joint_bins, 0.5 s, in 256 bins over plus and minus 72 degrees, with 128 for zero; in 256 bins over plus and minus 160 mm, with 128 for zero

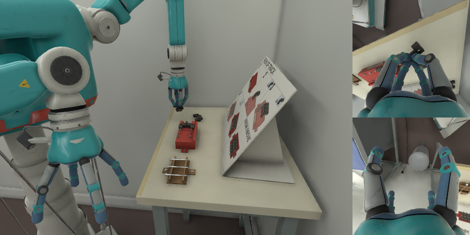R joints 75 7 -67 88 60 -104 0, 399 43 149, 19 -12 -97, 2 99 -12, 126, tips 0 -73 123, 72 0 123, 0 72 123, -72 0 123. L joints -5 129 -75 133 66 -8 6, 66 547 80, -2 -1 -100, -90 44 2, 3, tips 0 10 123, 9 0 124, 0 -6 123, -9 0 123. Torso joints 471. Base. Camera 724 -9 426, -70 57 -43, 65 76 -5

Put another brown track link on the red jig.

128 128 128 128 128 128 128 255 128 128 128 128 128 128 128 128 128 128 128 128 142 111 163 128 159 79 206 0 128 128 128 128 127 128 127 127 128 128 127 128 128 128 128 128
